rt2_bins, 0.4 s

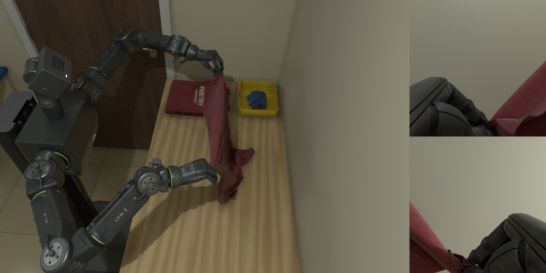R 616 -206 470, 63 25 -74, 69 27 67, 0, tips 14 28 103, 18 39 105, 3 36 104, -11 38 102, -23 39 92. L 616 283 470, 64 -21 -74, -70 22 -68, 0, tips 13 -32 105, 18 -43 106, 3 -43 106, -11 -39 102, -23 -40 92. Base. Camera 628 -743 1265, -4 65 -76, 100 7 1

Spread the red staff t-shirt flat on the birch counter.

0 124 113 177 137 104 118 255 128 128 128 128 128 128 128 128 128 128 128 128 128 128 128 126 132 177 121 104 132 255 128 128 128 128 128 128 128 128 128 128 128 128 128 128 128 128 128 128
